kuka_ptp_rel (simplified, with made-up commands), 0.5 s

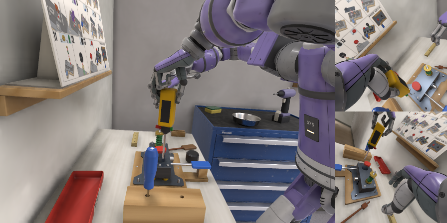R joints 41 100 -36 112 134 -30 -55, 430 -342 194, 15 15 -98, 71 67 21, 60, tips 15 9 124, 24 84 126, 6 84 125, -10 40 66. L joints 126 20 -91 112 68 -76 72, 462 -68 287, -2 1 -100, -92 40 2, 35, tips 17 -20 124, 25 -71 126, 6 -70 125, -10 -43 56. Torso joints 453. Base. Camera 552 501 403, -16 -95 -26, -99 14 9

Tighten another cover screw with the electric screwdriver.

R: PTP_REL {A1 0.01, A2 -0.01, A3 -0.06, A4 -0.03, A5 0.05, A6 0.00, A7 -0.07}
L: PTP_REL {A1 -3.28, A2 0.81, A3 2.01, A4 -8.44, A5 7.63, A6 9.27, A7 -27.33}
L: GRIP(20.4)
